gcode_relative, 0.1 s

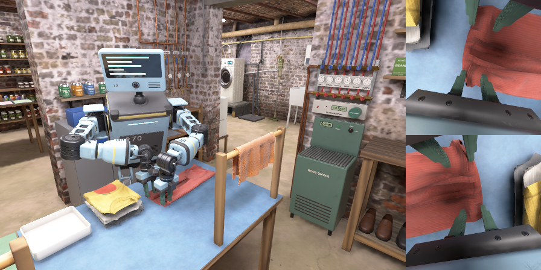R 471 -45 837, 10 4 -99, 44 -90 1, 33. L 567 5 837, -9 -3 -100, -43 90 1, 33. Base. Camera 1490 -246 1478, -86 41 -32, 43 90 1

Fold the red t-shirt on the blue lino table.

T1 G91 G1 X0.5 Y0.2 Z0.0 A0.0 B0.2 C0.0 S32.6
T2 G91 G1 X0.0 Y0.0 Z0.0 A0.0 B0.0 C0.0 S32.6
